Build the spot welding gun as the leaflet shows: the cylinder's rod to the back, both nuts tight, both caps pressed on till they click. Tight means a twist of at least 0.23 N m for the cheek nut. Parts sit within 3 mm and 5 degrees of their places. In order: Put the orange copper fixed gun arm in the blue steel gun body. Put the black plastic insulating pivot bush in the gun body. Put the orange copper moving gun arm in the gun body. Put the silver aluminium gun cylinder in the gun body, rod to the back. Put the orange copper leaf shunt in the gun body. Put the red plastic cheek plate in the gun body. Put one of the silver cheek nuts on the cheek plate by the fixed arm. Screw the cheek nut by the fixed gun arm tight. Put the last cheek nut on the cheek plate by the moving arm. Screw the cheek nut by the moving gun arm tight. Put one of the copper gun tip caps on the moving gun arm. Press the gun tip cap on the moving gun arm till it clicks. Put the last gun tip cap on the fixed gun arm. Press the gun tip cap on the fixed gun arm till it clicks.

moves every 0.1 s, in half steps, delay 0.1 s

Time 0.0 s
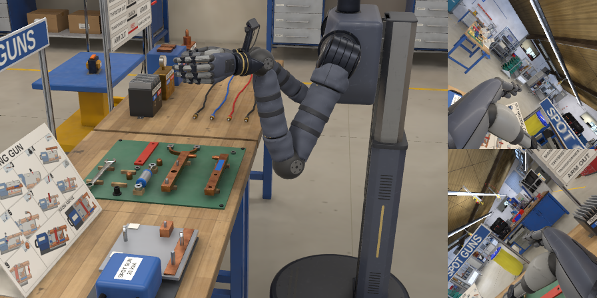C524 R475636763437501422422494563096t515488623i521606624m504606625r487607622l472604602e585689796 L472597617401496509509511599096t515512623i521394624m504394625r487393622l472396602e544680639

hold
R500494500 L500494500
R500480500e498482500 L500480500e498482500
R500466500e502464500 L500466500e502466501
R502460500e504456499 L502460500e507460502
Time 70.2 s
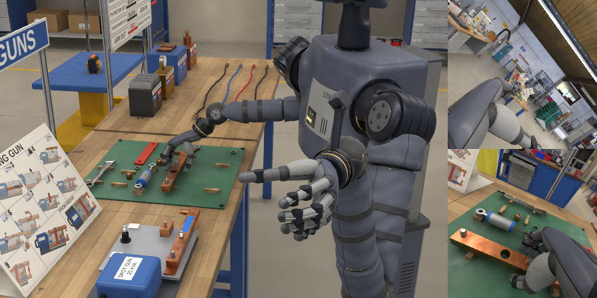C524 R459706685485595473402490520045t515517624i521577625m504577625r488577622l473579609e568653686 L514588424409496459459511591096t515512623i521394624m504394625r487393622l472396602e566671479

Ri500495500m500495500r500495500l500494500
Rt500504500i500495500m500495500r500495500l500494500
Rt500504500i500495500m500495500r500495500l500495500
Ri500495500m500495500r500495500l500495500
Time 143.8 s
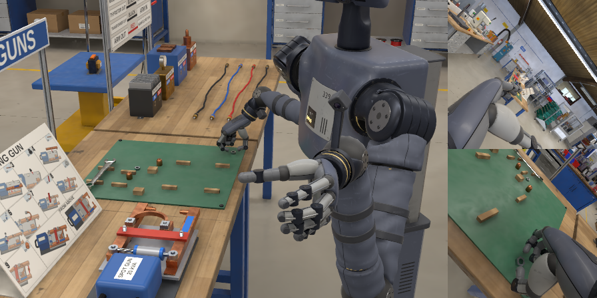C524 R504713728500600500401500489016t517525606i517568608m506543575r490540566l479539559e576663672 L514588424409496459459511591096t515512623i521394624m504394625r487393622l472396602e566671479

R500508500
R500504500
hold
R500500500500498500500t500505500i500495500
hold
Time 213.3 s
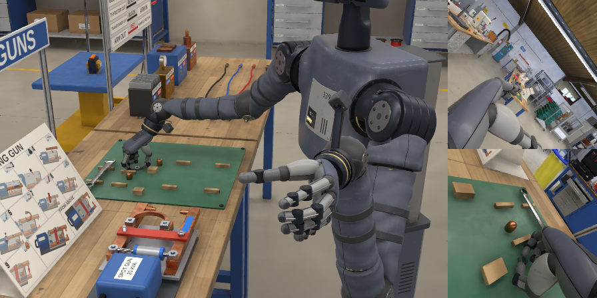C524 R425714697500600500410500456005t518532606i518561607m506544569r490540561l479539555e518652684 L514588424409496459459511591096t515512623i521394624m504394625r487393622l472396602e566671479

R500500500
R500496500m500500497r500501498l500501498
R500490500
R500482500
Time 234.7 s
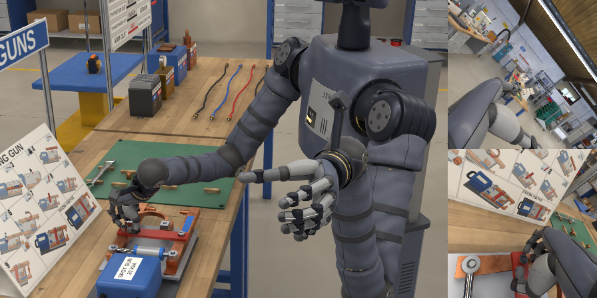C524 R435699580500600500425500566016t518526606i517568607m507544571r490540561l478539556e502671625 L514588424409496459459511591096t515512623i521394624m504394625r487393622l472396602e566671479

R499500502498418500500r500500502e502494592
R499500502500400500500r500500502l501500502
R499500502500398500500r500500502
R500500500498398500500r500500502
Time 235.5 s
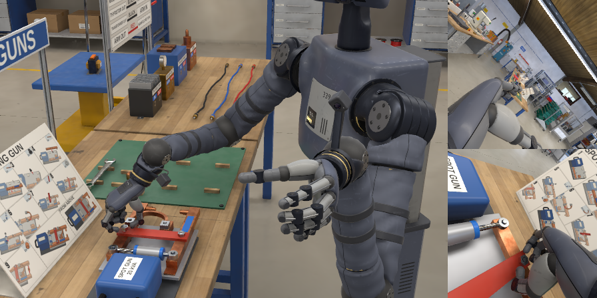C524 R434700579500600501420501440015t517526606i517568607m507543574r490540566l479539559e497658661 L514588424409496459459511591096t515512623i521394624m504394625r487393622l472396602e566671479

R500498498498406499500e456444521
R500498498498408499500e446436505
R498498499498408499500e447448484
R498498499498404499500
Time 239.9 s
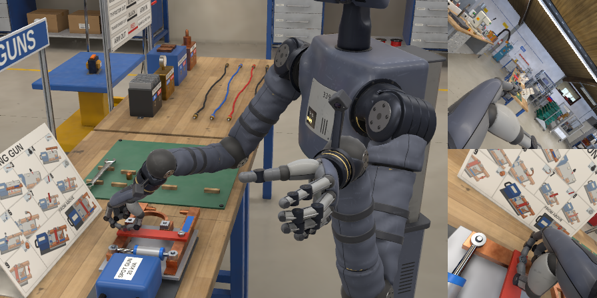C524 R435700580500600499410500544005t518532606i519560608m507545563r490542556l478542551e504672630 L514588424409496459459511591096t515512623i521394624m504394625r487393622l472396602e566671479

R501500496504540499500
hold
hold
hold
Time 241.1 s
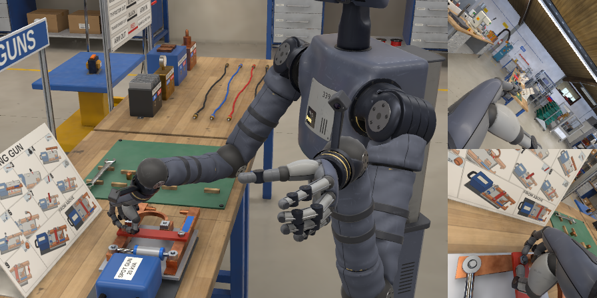C524 R435700579500600500425500567014t517527606i518566608m507544564r490542557l478542551e503671624 L514588424409497459459511591096t515512623i521394624m504394625r487393622l472396602e566671479

Rm500500506l501498506
Rm500500506r500500503
R500500500500478500500r500500502l501499504e497500530
R499500502500438500500r500500502
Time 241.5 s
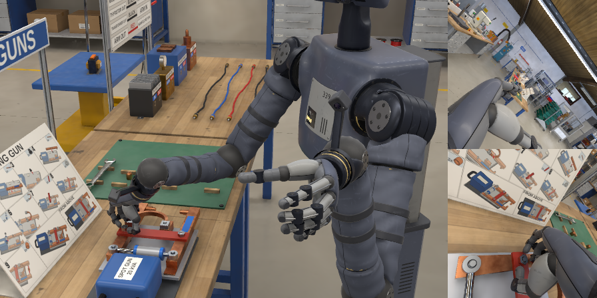C524 R435700579500600500424500565015t517526606i518568608m507543572r490540562l479539558e502671626 L514588424409496459459511591096t515512623i521394624m504394625r487393622l472396602e566671479

R499500504500408500500r500500502
R499500502498398500500r500500502l500500501
R498500500498396500500r500500502e493466607
R498500499498396500500
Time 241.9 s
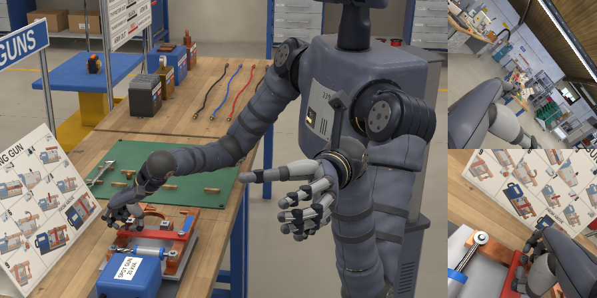C524 R434700580500600501400500504015t517526606i518568608m507543574r490540565l479539559e502667648 L514588425409496459459511591096t515512623i521394624m504394625r487393622l472396602e566671479

R500498498498398499500
R500498498498398499500
R498498499498398500500
R498498499498402500500
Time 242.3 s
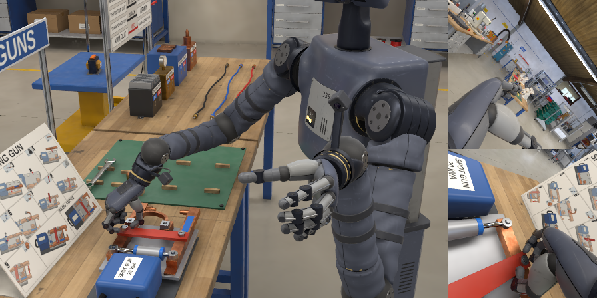C524 R434700579500600501425501434015t517526606i518568608m507543574r490540566l479539560e496656662 L514588424409496459459511591096t515512623i521394624m504394625r487393622l472396602e566671479

R498498499498406499500e448434515
R498498499498408499500e444438497
R496498501498408500500
R496500501498402500500t498500500
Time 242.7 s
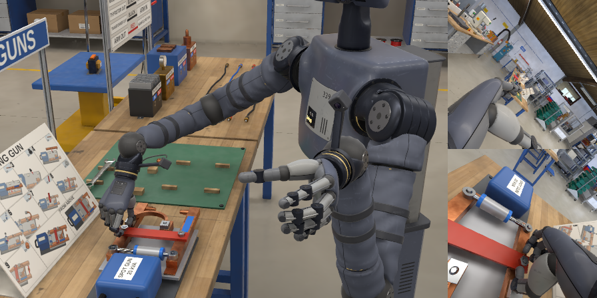C524 R434700579500600501477501403015t519526606i518568608m507543574r490540566l479539560e488646663 L514588424409496459459511591096t515512623i521394624m504394625r487393622l472396602e566671479

R498502500498398499500
R501500498500396498500
R503498495500396498500
R503498497500396498500
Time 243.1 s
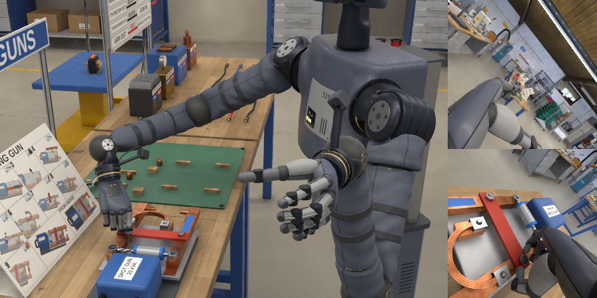C524 R434700579499600500557500418015t517526606i518568608m507543574r490540566l479539560e477642643 L514588425409497459459511591096t515512623i521394624m504394625r487393622l472396602e566671479

R503498497502398500500
R502498500502398500500
R502498501502396500500t500505500i500495500
R502498501502396501500
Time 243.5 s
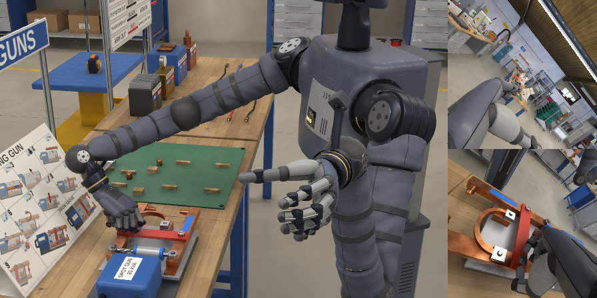C524 R435700578500600499596500471015t517526606i518568608m507543574r490540566l479539560e472637626 L514588424409497459459511591096t515512623i521394624m504394625r487393622l472396602e566671479

R502498500502408501500i500495500
R500498500502444500500i501495500
R500498502502480500500i501495500
Rt500497500i500495500
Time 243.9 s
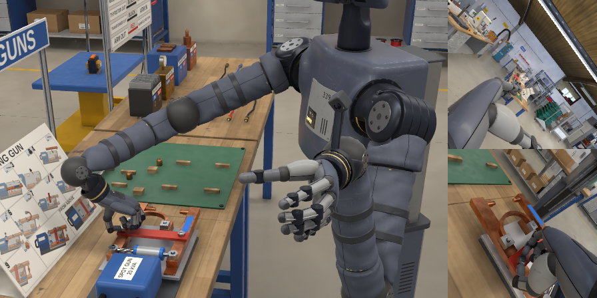C524 R435700578500600499594500533007t517531607i518561608m507543574r490540566l479539560e471633613 L514588424409496459459510591096t515512623i521394624m504394625r487393622l472396602e566671479

Rt501499499i500499499
Rt501503499i501497498m500500499r500501499l500500499
Rt501507497i501494496m500500497r500500497l501500497
Rt500507497i501493496
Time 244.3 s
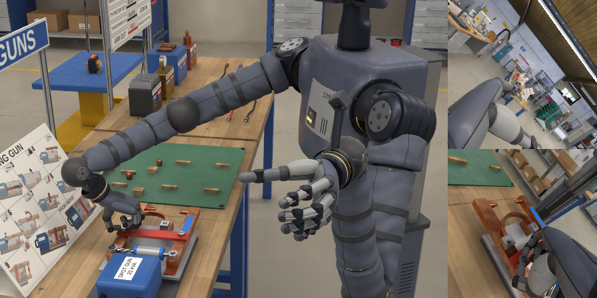C524 R435700579500600500594500533006t518531606i518560608m507543573r490540565l479539559e471633613 L514588424409496459459511591096t515512623i521394624m504394625r487393622l472396602e566671479

R500500500500510500500t500507497i501492496m500500497r500500497e496494501
R500500498500546500500m500500497r500500497l501500497e496498519
R498500499500582500500m500500497
R498500499500600500500m500500497r500500497
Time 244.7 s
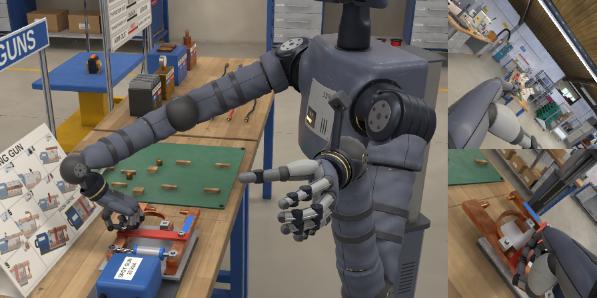C524 R435700579500600500599500511005t518532606i518560608m507544569r490540561l479539555e471633615 L514588424409496459459510591096t515512623i521394624m504394625r487393622l472396602e566671479

R498502500500602500500i502491496m500500497r500500497l500500498
R500502500500602500500
R500502500500602500500m500500497r500501498l500501498
R500502502498602500500e536528609
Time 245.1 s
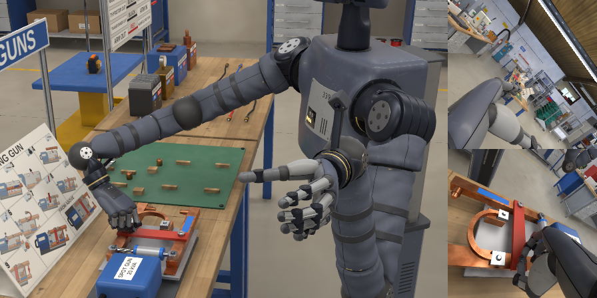C524 R434700578500600501573500432005t518532606i519560608m507544566r491540558l479539553e475641638 L514588424409496459459511591096t515512623i521394624m504394625r487393622l472396602e566671479

R500502502498602500500
R500502502500602500500m500501498r499501499l500501499
R500502502500602502500
R502502501500600502500e547518567
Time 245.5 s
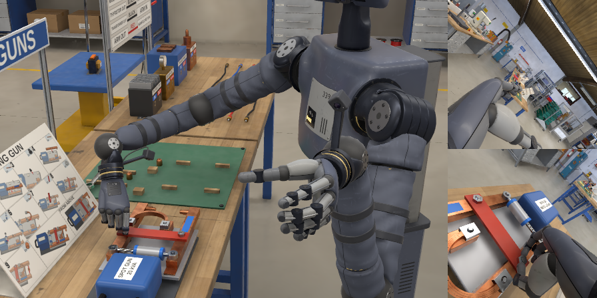C524 R434700579500600501505501400005t518532606i519560608m507544563r490541557l479541552e484645658 L514588424409496459459511591096t515512623i521394624m504394625r487393622l472396602e566671479

R504502499500596500500t501506497r500501499l500501499e558546537
R504502501500594500500e559558513
R504502501500594502500
R504502499500598502500
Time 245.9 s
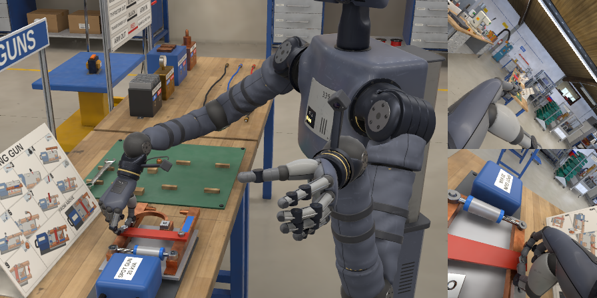C524 R434700579501600500446500416005t517532606i519560609m507545563r490542556l478541551e493652663 L514588425409496459459511591096t515512623i521394624m504394625r487393622l472396602e566671479

R504502499502600501500
R504502499502602500500
R504500499502602501500
R503500497502604501500
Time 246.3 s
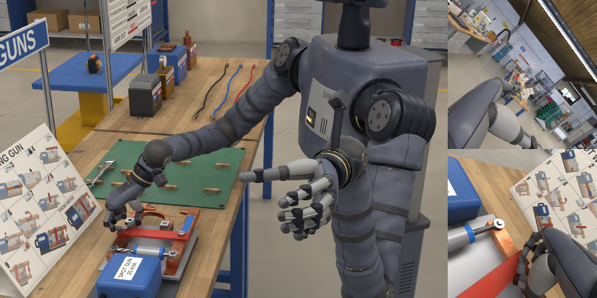C524 R434700580501600499403501475005t518532606i519560609m507545563r490542556l478542551e500662656 L514588425409497459459511591096t515512623i521394624m504394625r487393622l472396602e566671479

R503500497502604500500
R503500497502602500500
R503500497504600499500
R503500497504568499500
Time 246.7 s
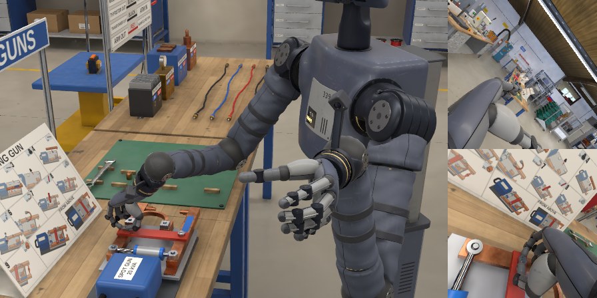C524 R435700580500600499418501557005t518532606i519560609m507545563r490542556l478542551e503671629 L514588424409497459459511591096t515512623i521394624m504394625r487393622l472396602e566671479

R501500498504528499500
R501500498
hold
Rt501505498i501492496r500501500
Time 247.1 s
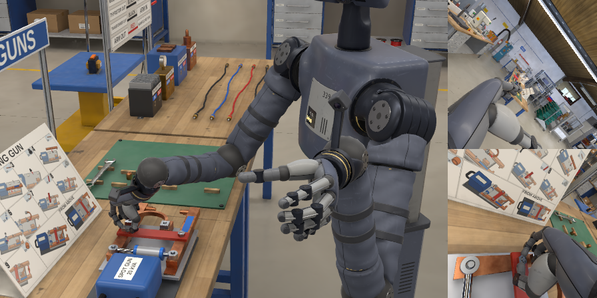C524 R435700580500600500426500567005t518532606i519560609m507545563r490542556l478542551e503671625 L514588425409496459459511591096t515512623i521394624m504394625r487393622l472396602e566671479

Rt500502499i500497498
Rt500499500i500501500r500499500
Rt500498500i500502500r500499500
Rt500496501i500503500
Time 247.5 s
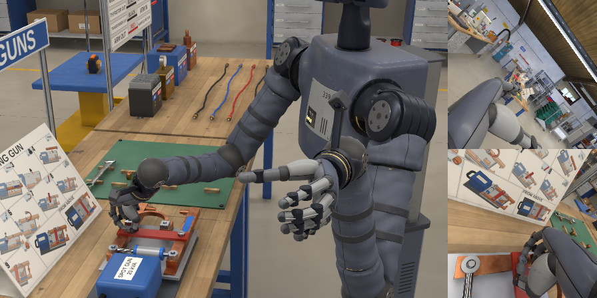C524 R435700580500600500425500567007t518531606i518562609m507545563r490542556l478541551e503671624 L514588424409496459459511591096t515512623i521394624m504394625r487393622l472396602e566671479

Rt500495500i500504500
Rt500495501i499507499m500499504r500500503l500499501
Rt500497499i499505499m500498507r500499503l500498505
Rm500499509r500499507l500499504
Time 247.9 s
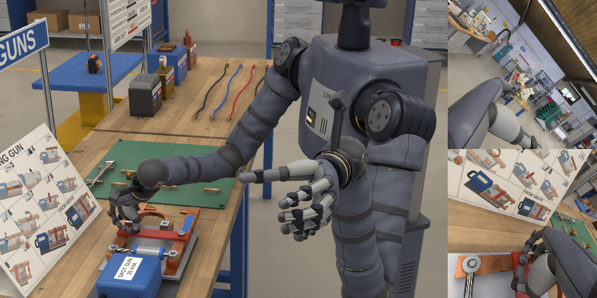C524 R435700580500600500425500567015t518526607i518568608m507543566r490541558l478540552e503671624 L514588424409497459459511591096t515512623i521394624m504394625r487393622l472396602e566671479

Rl500499503
R500500500500498500500t499500500m499501505l501499505
R498500500500466500500r500500502
R498500500500426500500r500500502e500496584
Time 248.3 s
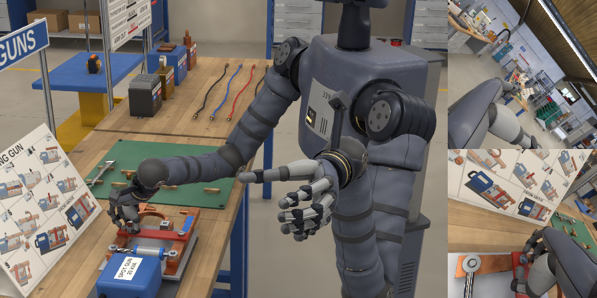C524 R435700579501600500423500564016t517526606i517568608m506543573r490540564l479539557e503671624 L514588424409497459459511591096t515512623i521394624m504394625r487393622l472396602e566671479

R499500502498404500500r500500502
R499500502498398500500
R500500500498396500500
R500498498498396500500
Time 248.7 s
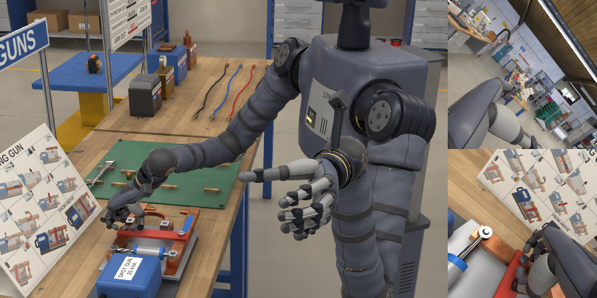C524 R434700580500600501401500489016t517526606i517569608m506544574r490540566l479539559e502667649 L514588425409496459459511591096t515512623i521394624m504394625r487393622l472396602e566671479

R500498498498398499500i500499500
R501498498498398499500i500497499
R503500497498400499500
R501498498498404500500i501494498e457442525
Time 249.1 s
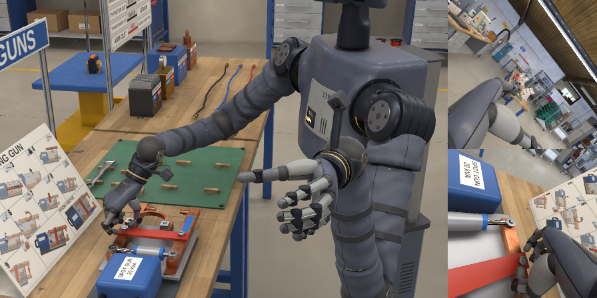C524 R434700579500600501435501424016t517526606i517569608m506544574r490540566l479539559e496656662 L514588424409496459459511591096t515512623i521394624m504394625r487393622l472396602e566671479

R500498498498406500500e447436509
R498498499498408499500i500499500e446444488
R496498499498406499500i500501500
R496502501498402500500
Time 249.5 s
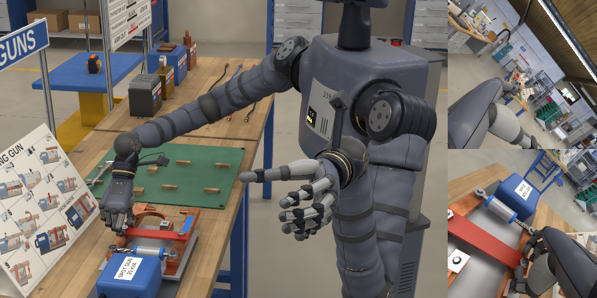C524 R434700579499600501499501400015t518526606i517567608m506544574r490540566l479539559e485645660 L515588424409496459459510591096t515512623i521394624m504394625r487393622l472396602e566671479

R500502498498398499500
R501498498500396498500
R503498497500396498500
R503498497500398500500
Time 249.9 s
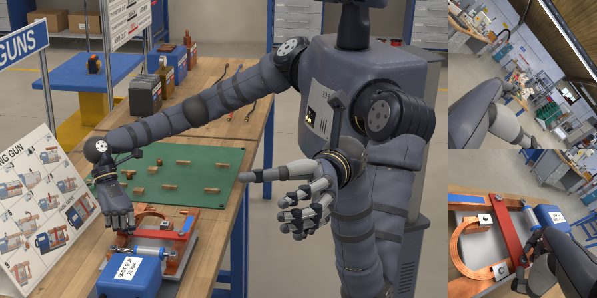C524 R434700579500600500561500421016t517526606i517568607m506544574r490540566l479539559e478643646 L514588425409497459459511591096t515512623i521394624m504394625r487393622l472396602e566671479

R502498500502398500500
R502498500502398500500
R502498500502398501500t500505500i500495500
R502498501502396501500
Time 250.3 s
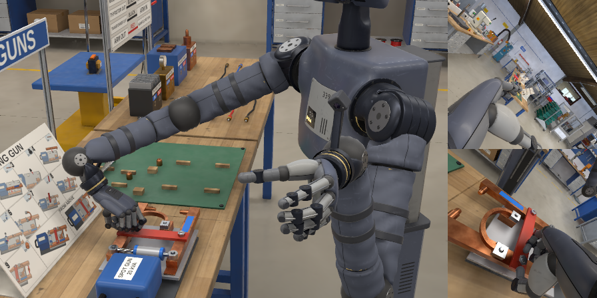C524 R435700578500600498599500484016t517526606i517568607m506544574r490540566l479539559e472637624 L514588424409497459459511591096t515512623i521394624m504394625r487393622l472396602e566671479

R500496502502416501500t501504500
R500498500502456501500t501502500i501495500
Ri501495500
R500500502502500500500t500502500
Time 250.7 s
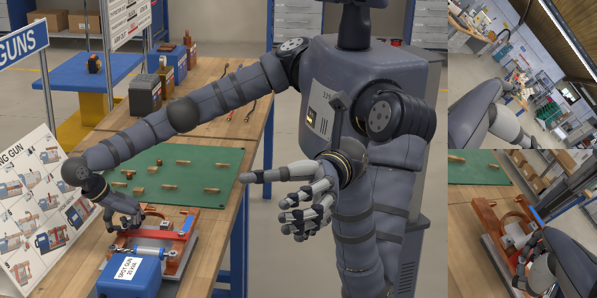C524 R435700578500600499595500532007t518531607i518561608m506544574r490540566l479539559e471633614 L514588424409496459459511591096t515512623i521394624m504394625r487393622l472396602e566671479

Rt499497500i500495500
Rt500501499i500498499
Rt501504497i501496497m500500498r500500498l500501498
Rt501508497i501494496m500500497r500500497l501500497
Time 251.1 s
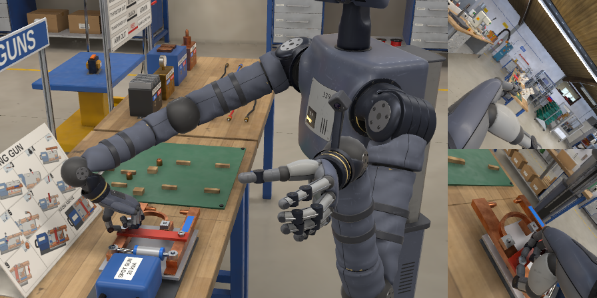C524 R435700579500600500595500532007t517530606i518560608m506544574r490540566l479539559e471633613 L514588424409496459459511591096t515512623i521394624m504394625r487393622l472396602e566671479

R498500500500518500500e496494507
R498500500500558500500t500507497i501492496m500500497r500500497l501500497
R498500500500590500500m500500497r500500497
R498500500500600500500m500500497l500500498
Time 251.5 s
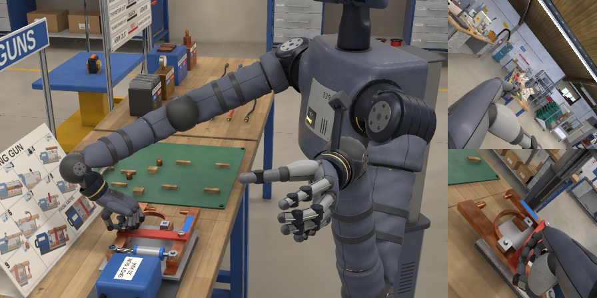C524 R435700578500600500600500495005t518532606i518560608m506544570r491540561l480539555e471634619 L514588424409497459459511591096t515512623i521394624m504394625r487393622l472396602e566671479

R498500500500602500500m500500497r499500497l500500498
R500500500500604500500
R500500502498604500500m500500497r500501497l500501498e531532610
R500500502498602500500
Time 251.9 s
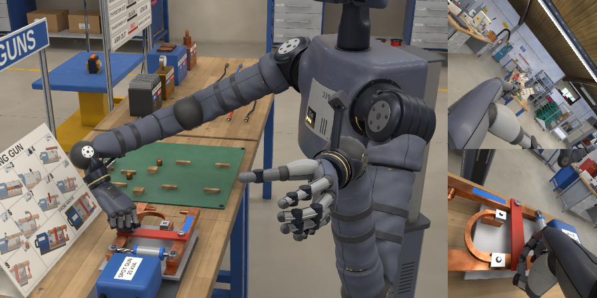C524 R434700579500600501568501427005t517532606i518560608m506544566r490540558l479539553e476641640 L514588424409496460459511591096t515512623i521394624m504394625r487393622l472396602e566671479

R500500502498602500500m500500497r500501498
R500500502500602500500i502491496m500501498r499501499l500501499
R502500501500602500500
R502500500499600502500e549522560
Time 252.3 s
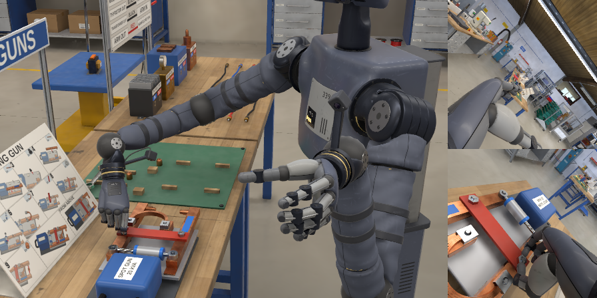C524 R434700579501600501509501400005t517532606i518560608m506544564r490541557l479541552e483645655 L514588424409496459459511591096t515512623i521394624m504394625r487393622l472396602e566671479

R504500499499596502500m500501499r500501499l500501499e559550531
R504500501498594500500e556556509
R504502499500594500500
R504502499502598501500
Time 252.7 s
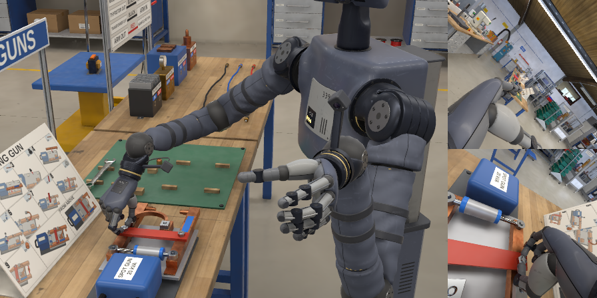C524 R434700580501600500434501425006t517533606i519560608m506545562r490542556l478542551e496655663 L514588425409496459459511591096t515512623i521394624m504394625r487393622l472396602e566671479

R504500499500602502500
R504500499500602502500
R504500499502602500500
R503500497502604500500
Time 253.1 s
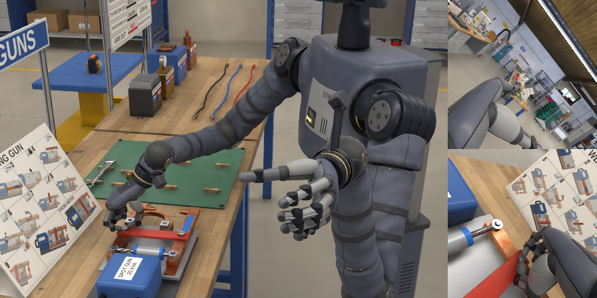C524 R434700580500600499402500481006t517533606i519560609m506545562r490542556l478542551e501663655 L514588425409497459459511591096t515512623i521394624m504394625r487393622l472396602e566671479

R503500497502604501500
R503500497502602501500
R503500497502592500500
R501500498502556500500
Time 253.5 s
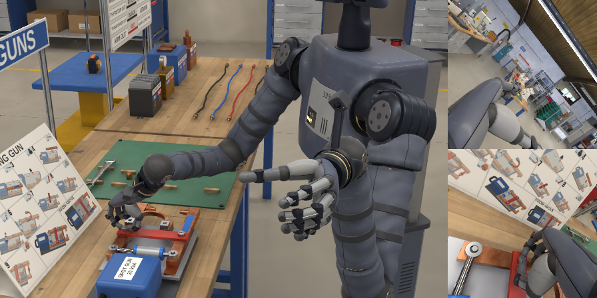C524 R435700580500600499420500560006t517533606i519560609m506545562r490542556l478542551e503671628 L514588424409497459459511591096t515512623i521394624m504394625r487393622l472396602e566671479

R501500498502520500500
hold
hold
Rt501504498i500494497
